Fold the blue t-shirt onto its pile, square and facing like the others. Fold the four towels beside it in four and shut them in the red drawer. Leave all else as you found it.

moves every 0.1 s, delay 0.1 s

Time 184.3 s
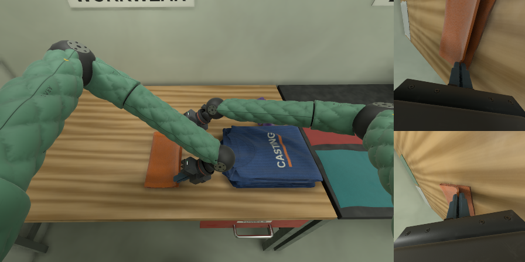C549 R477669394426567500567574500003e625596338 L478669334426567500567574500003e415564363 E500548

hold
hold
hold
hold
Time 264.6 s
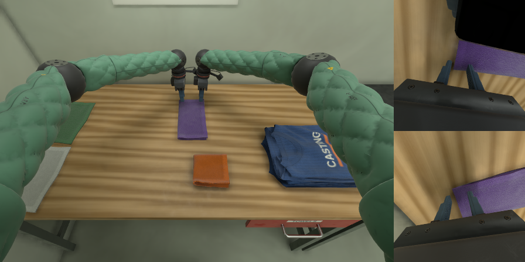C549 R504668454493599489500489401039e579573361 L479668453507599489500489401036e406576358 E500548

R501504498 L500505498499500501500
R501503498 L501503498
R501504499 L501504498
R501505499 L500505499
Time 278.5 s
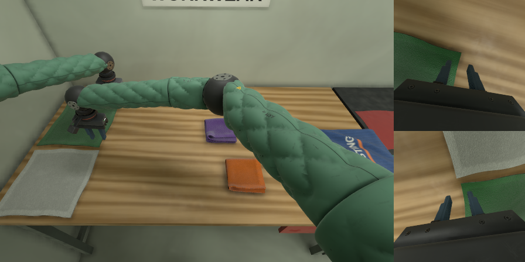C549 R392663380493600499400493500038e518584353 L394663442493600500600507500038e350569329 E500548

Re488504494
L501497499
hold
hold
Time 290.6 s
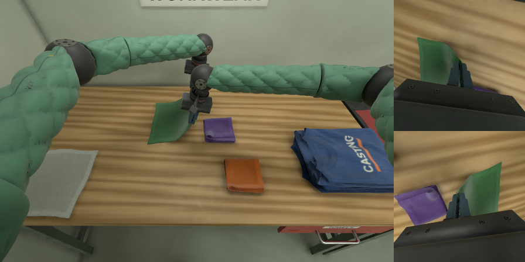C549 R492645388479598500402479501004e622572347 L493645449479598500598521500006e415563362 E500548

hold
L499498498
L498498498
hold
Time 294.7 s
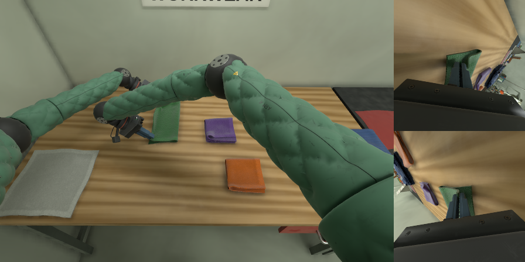C549 R450667386571570500430571500004e520571357 L450667446572570499570428499004e365602330 E500548

R500498499500500499506 L499497499500500500507
R498497499500500500512 L498496499500500500519
L498496499
hold
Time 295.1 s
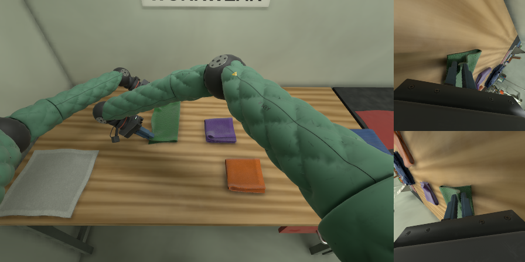C549 R449667386572570500430572500010e520571357 L449667446572569499569428500022e365602330 E500548

hold
R500497499 L500497499500500501500
R493493499500500504500 L493493499500500505500
R485487498500500508500 L486487499501500509500
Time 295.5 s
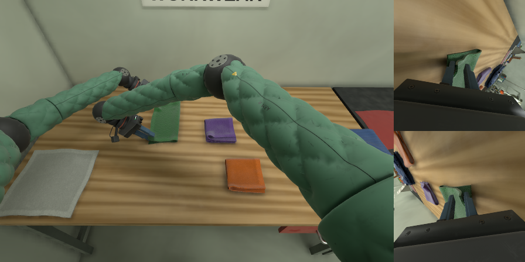C549 R448667386572570500430572500022e520571357 L449667446571570499570429500023e365602330 E500548

R484483499500500512500 L482482499501500511500e497479508
R488481499500500514500e511491504 L482480499501500512500
R499482502499498514500 L485482500501502511500
R507483503497496513504 L489485501503504509504
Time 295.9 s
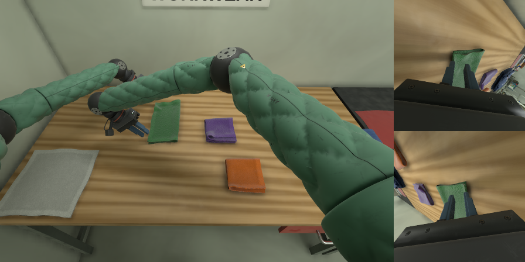C549 R443661386559581500419559500022e524567358 L441661447560580500580440499023e360593331 E500548

R515487506496494512500 L492489500504507507500
R519486509495491511507 L491487502506509507507
R521487510494489510500 L492488501507511506500
R524487511493487510504 L492489502508513505503
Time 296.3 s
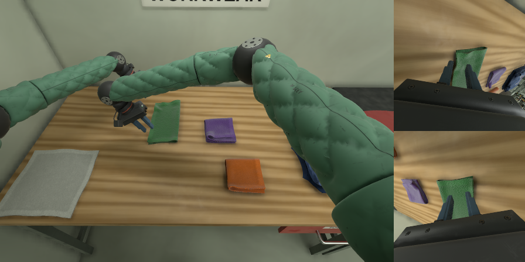C549 R448656389545590500411544487029e538563362 L437656447551586500585449486030e359588332 E500548

R526488512494485510500 L494490502508514505500
R527489514494484510503e535498503 L495491502508515505503
R528490516494483509500e536498501 L496492501508516504500
R526491516495483508500e531501500 L496494501508516504500
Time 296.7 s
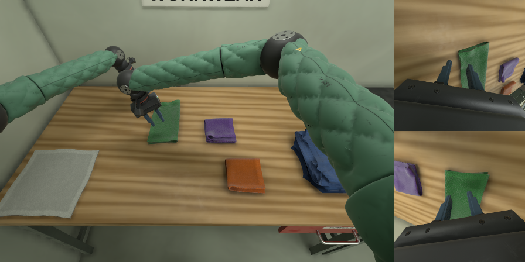C549 R458651395531595500411529465036e556559364 L434653449545589500583458464036e358584333 E500548

R525493516495483508500e530504499 L497494501508516505500
R522495515496483508500e527507498 L499495501507516505500
R520496516496484507500e521507498 L500495501507515505500
R518497517497484507500e517508498 L501497500506515506503
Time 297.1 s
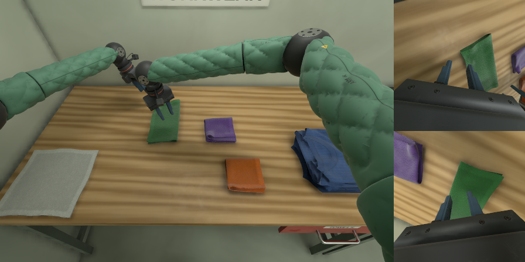C549 R468649402520598500420517442036e571558364 L433651450540592500574468441036e359583334 E500548

R515499517498485507500e514509498 L501499498506515507500
R514499518498485507500 L502498499505515507500
R514500519498483506500 L503499499505516507500
R514500521499482507500 L505499499505516508500
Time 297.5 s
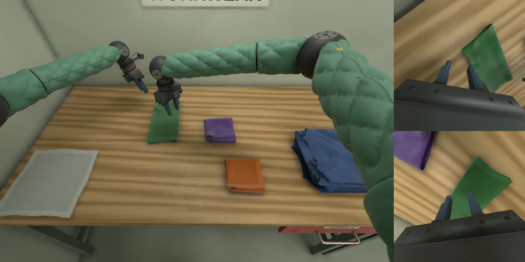C549 R473649409511599500434507425036e580559363 L433651450531595500562480424039e360581335 E500548

R514500521499483507500 L505500499505516508500
R514501523499483506500 L506501498505517509500e518496514
R512502523500483506500 L507502499504517508500
R511502525500482506500 L508501499503517508500
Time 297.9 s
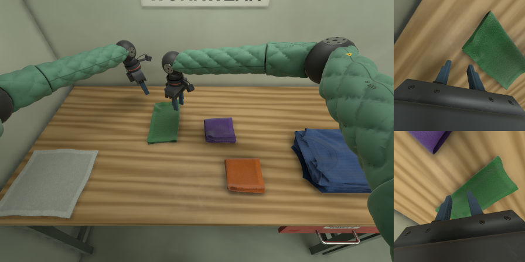C549 R478650419502600500454501411036e586562361 L434652449520598500544491410039e362578338 E500548

R511502525501483505500e496510500 L508503499502516507500
R509503525501484504500 L509502499502516507500
R507503525501486503500 L509503499502515505500
R505504525501487503500 L511502499502513504500
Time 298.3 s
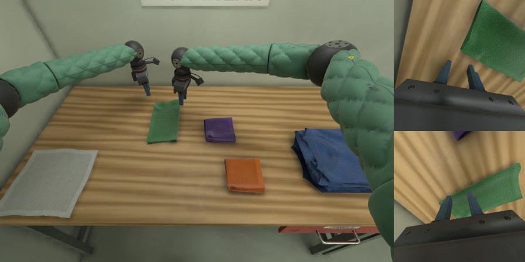C549 R482651430495600500476498403036e588564360 L437654450510599500522498403039e366577341 E500548

R503505525501489502500 L510504498501511503500
R500507526501490501500 L512506498501510502500
R489513527501491500500e457517504 L515510499501509501500e522508510
R478520526501492500500e443521504 L519513499501508500500e524510511
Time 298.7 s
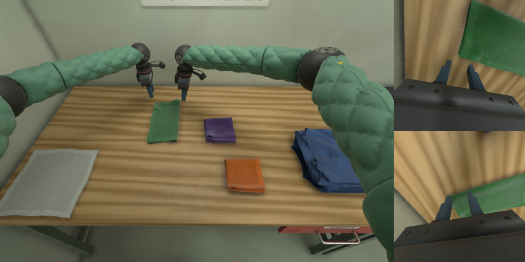C549 R482654441493600499492499400036e583568361 L442657449507600500507500400039e370577343 E500548

R476519521501495500500e444521502 L517512499501505500500e523510510
R481514515501497500500e453519499 L513510498500503500500
R491506507 L508503498
hold
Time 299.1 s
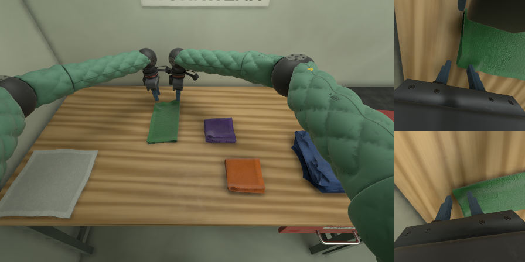C549 R474662449493600499499499400036e567573362 L448662449507600500500500400039e375579344 E500548

hold
hold
R499505500497500500504 L500506498496500500500
R497512501493500500506 L499513497492501500504
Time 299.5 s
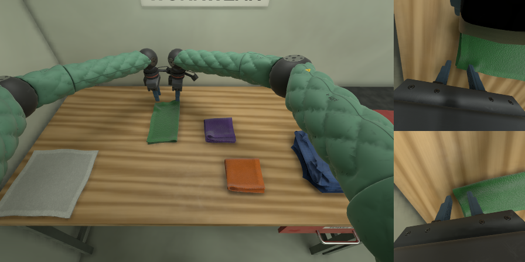C549 R474662449493600499499499400036e566574362 L448662449507600500500500400039e375579345 E500548

R496516502491499500500 L499518495490501500500
R496515501491499500500 L499516496491500500500
R498510499 L500511496
R500505498 L500505497
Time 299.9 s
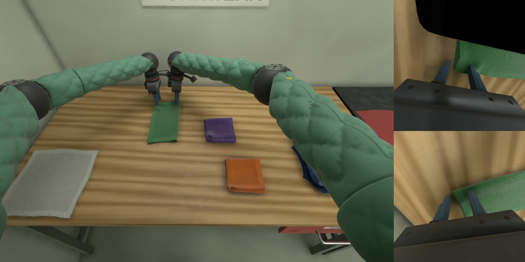C549 R472669450493599487500487401042e554580360 L447670448507599487499487401043e381583347 E500548

R502503498 L501503497500500500500
R502504498500500500500 L501504499
R501505498 L501505500
R501505499500500500495 L501505500500500500495
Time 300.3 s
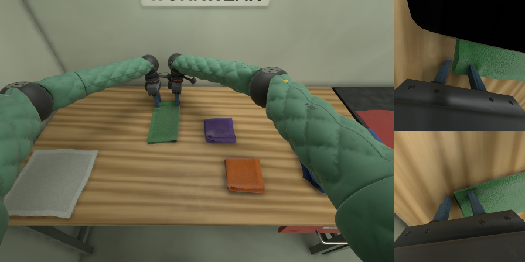C549 R472672450493599486500486401042e552582360 L447672448507599486499486401043e382585347 E500548

R501503498500500500500 L501503498499500501500
R501502497499500500491 L501503497498500501491
R501501496497500500500 L501503496497500500500
R500501495497500500495 L501502495497500500495
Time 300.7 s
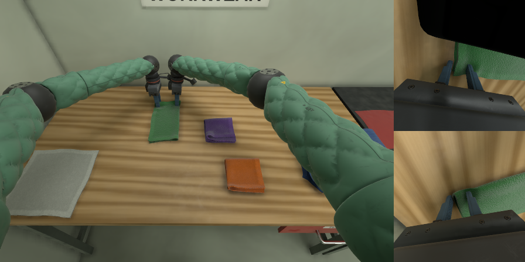C549 R472673451493599486500486401033e551583360 L447673448507599485499485401033e383586348 E500548

R500501494497500501500 L500503494497501500500
R500501493496500501495 L501502493496501500494
R501501492495500500500 L501502492495500500500
R501501492495500500494 L501502493494500500495
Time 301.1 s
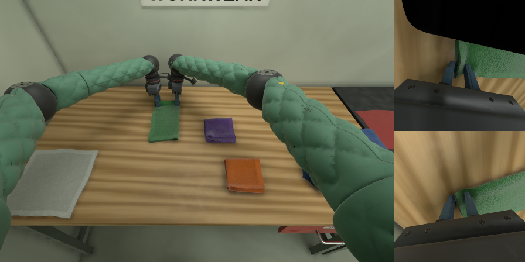C549 R472672450493598481500481402025e549584360 L447672447507598482498482402024e384586348 E500548

R501501492494500500500 L501503493493500500500
R501501493493500500495 L501502494493500500495
R501502492493500500500 L501503493493500500500
R501501491494500501495 L500503494494500500495
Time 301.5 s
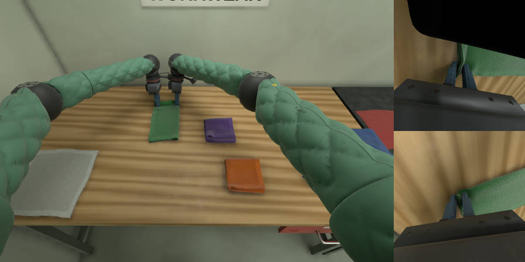C549 R472672448493596474500474404015e544585359 L447672446507596474499474403015e387586349 E500548

R501502490 L501504493
R501502492498500500497 L501504493498500500496
Le514506504
R501502494
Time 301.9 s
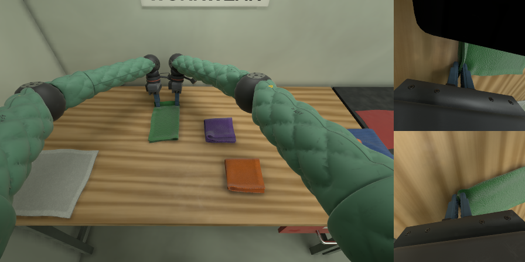C549 R472672447493595470500470405008e541585359 L447672445507595471499471404008e389587350 E500548

R501502494
hold
hold
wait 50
Le516501506
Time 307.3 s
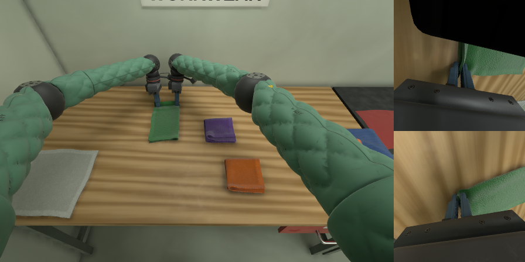C549 R472672447493595470500470405008e541585359 L447672445507595471498471404008e389586350 E500548

Le517492509
Le518485511
Le520483513
Le521483513
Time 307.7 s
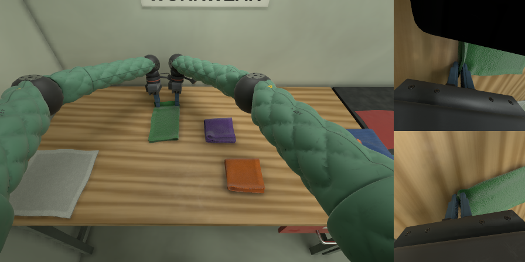C549 R472673447493595470500470405008e541586359 L447673445507595470499470404008e389581352 E500548

Le522484512
Le523487511
Le524489511
Le526488511
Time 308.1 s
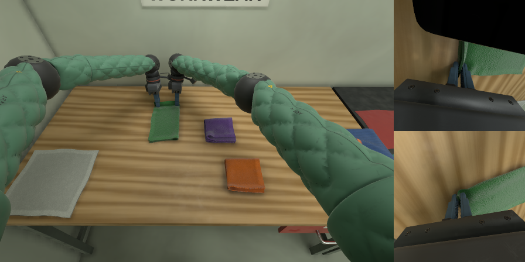C549 R472672447493595470500470405007e541586359 L447672445507595470499470405008e392569355 E500548

Le526490510
Le528490510
Le529493510
Le529495509
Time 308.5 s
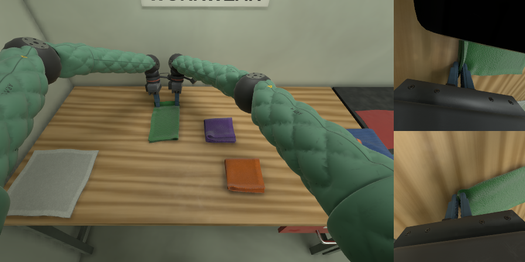C549 R472672447493595470500470405007e541586359 L447672445507595470499470405008e397559358 E500548

Le529499509
hold
hold
hold
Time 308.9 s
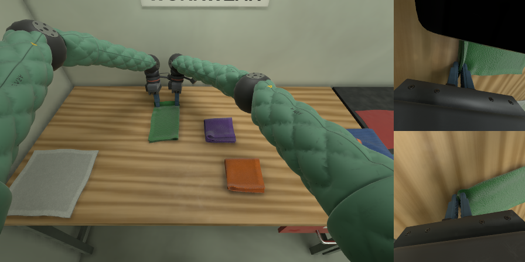C549 R472672447493595470500470405007e541586359 L447672445507595470499470405008e403552360 E500548

R500496494502500500500 L501498494501500500500e500514499
R500490493505500501500e507496503 L501492492504500500500e490508497
R501481492508500501500 L500483491507500500500e479499494
R502473490509500500500 L501474490509500500500
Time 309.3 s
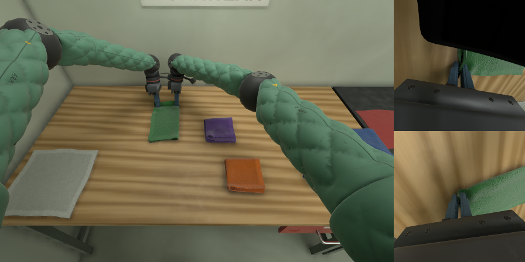C549 R472671446493596473500473404007e547584359 L447672443507596472499472404008e399550358 E500548

R501472487510500500500 L500473487510500500500e472496490
R501475485510501500500 L501475486511500500500e470500488
R501477483511501501500 L499479483511499500500e469502487
R500479481510500501500 L501480482510500500500e472500486
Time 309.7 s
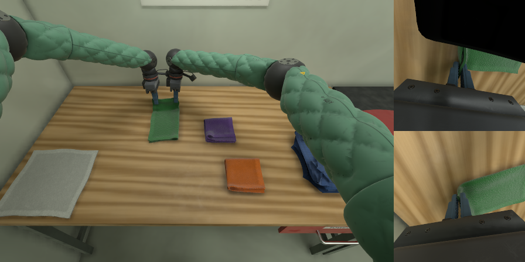C549 R472661442493599486500486401007e564575362 L447662439507599486499486401008e384542353 E500548

R501481480510500500500 L501482480510500500500e473505487
R502483479510500500500 L501484479510500500500e474505486
R502484477510500500500 L500485478510499500500e478500487
R501487475510500500500 L501487476510499500500
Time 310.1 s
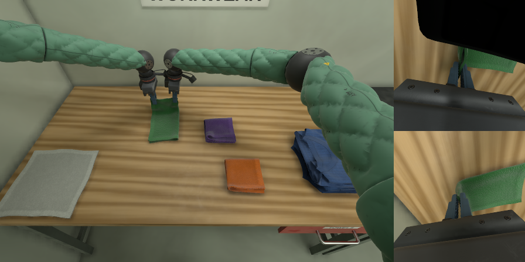C549 R472654434493600502500502400007e577568362 L447655431507600501499501400007e370539345 E500548

R501488474510501500500 L501488475510500500500e480500487
R502490474510501501500 L501491474510500500500e478508486
R501493474509500501500 L500494475510500500500e482508488
R501495474510500500500 L501496474510500500500
